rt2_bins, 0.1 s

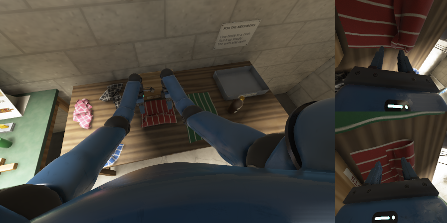R 563 -114 89, -32 0 -95, -95 1 32, 54. L 560 68 87, -33 0 -94, -94 0 33, 39. Base. Camera 95 -12 865, 47 -9 -88, -19 -98 0

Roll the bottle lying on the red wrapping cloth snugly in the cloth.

0 127 123 131 128 120 123 79 128 126 132 128 121 128 79 128 128 128
